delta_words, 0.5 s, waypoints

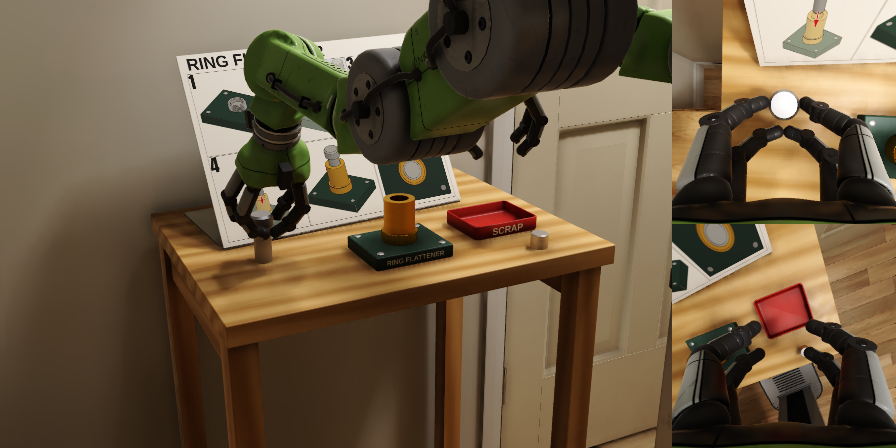R 223 305 1162, 1 96 27, 100 -2 6, 49, tips 18 -33 147, 18 32 147, -18 32 147, -18 -32 147. L -109 386 1070, -17 91 39, 91 0 41, 32, tips 18 24 147, 18 -25 147, -18 -8 142, -18 8 142. Base. Camera 448, -1 34 94, 100 3 0

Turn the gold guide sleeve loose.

R left 117 down 25 near 48 tipnear 13 ccw 10 tipright 1 open 1t500500501i500500500m500500500r500500500 L right 0 tipaway 0 open 19t500509500i500491500m500476504r500524504 B500500500
